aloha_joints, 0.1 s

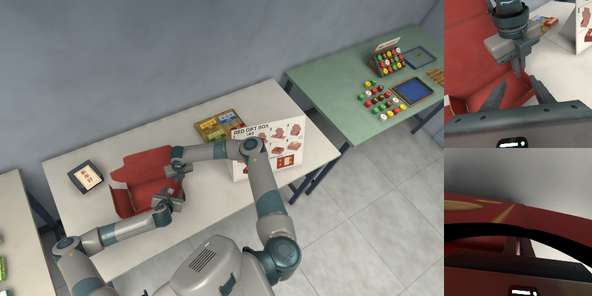R joints 82 22 -112 81 85 -64 62, 649 -126 37, 0 0 -100, -1 -100 0, 8. L joints 53 21 -88 115 9 -70 66, 587 -79 109, 65 -41 -64, -53 -85 -1, 66. Torso joints 785. Base. Camera -24 122 1438, 47 -32 -83, -40 -91 12
[0.922, 0.369, -1.529, 2.002, 0.155, -1.221, 1.150, 0.52, 1.427, 0.389, -1.963, 1.417, 1.491, -1.109, 1.086, 0.06, 0.785, 0.000, 0.000, 0.000]

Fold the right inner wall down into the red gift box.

[0.896, 0.348, -1.523, 1.984, 0.099, -1.228, 1.183, 0.52, 1.420, 0.387, -1.964, 1.409, 1.491, -1.103, 1.082, 0.00, 0.786, 0.000, 0.000, 0.000]
